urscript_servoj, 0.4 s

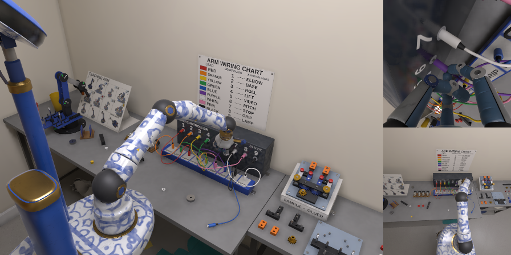R joints -9 60 -35 70 68 53 135, 727 -31 920, 38 28 -88, -93 10 -36, 16, tips 0 28 102, 8 5 143, -8 5 144. Torso joints 574. Base. Camera -372 -681 1841, 67 52 -53, 62 -79 1
servoj([-0.1505, 1.0481, -0.6060, 1.2234, 1.1799, 0.9246, 2.3483])
rq_move(226)
set_thumb([0.000, 0.028, 0.102])
set_index([0.008, 0.005, 0.143])
set_middle([-0.008, 0.005, 0.144])
set_torso([0.574])
set_base([0.000, 0.000, 0.0000])

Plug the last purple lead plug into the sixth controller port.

servoj([-0.1482, 1.0561, -0.6067, 1.2048, 1.1792, 0.9261, 2.3580])
rq_move(253)
set_index([-0.005, 0.001, 0.136])
set_middle([0.005, 0.001, 0.136])
set_base([0.000, 0.000, 0.0002])
